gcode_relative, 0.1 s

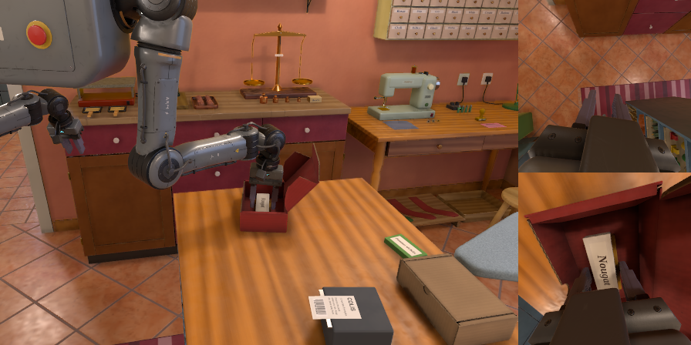R 281 -423 35, -1 7 -100, 10 -99 -7, 53. L 437 255 102, 42 4 -90, 11 -99 0, 32. Base. Camera -781 -533 624, 90 11 -42, 13 -99 2

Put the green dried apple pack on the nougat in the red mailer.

T1 G91 G1 X-1.8 Y-0.9 Z17.9 A-0.7 B-0.4 C0.5 S53.3
